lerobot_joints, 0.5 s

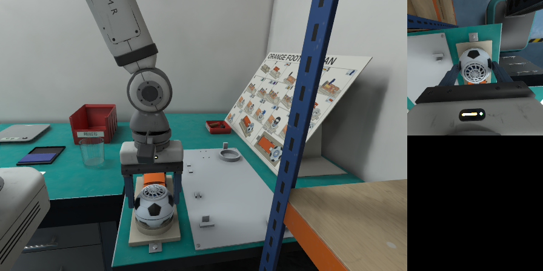R joints 90 21 137 0 21 -91, 59 -352 68, 0 0 -100, -1 100 0, 79. Torso joints 496. Base. Camera -334 -360 359, 91 -20 -36, -20 -98 5
{"j1.pos": 90.2, "j2.pos": 21.1, "j3.pos": 137.2, "j4.pos": 0.0, "j5.pos": 21.4, "j6.pos": -90.6, "grip.pos": 72, "t1.pos": 495.5, "forward.pos": 0.0, "left.pos": 0.0, "turn_left.pos": 0.0}

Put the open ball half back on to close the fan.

{"j1.pos": 90.2, "j2.pos": 22.6, "j3.pos": 137.2, "j4.pos": 0.0, "j5.pos": 20.0, "j6.pos": -90.6, "grip.pos": 60, "t1.pos": 495.3, "forward.pos": 0.0, "left.pos": 0.0, "turn_left.pos": 0.0}
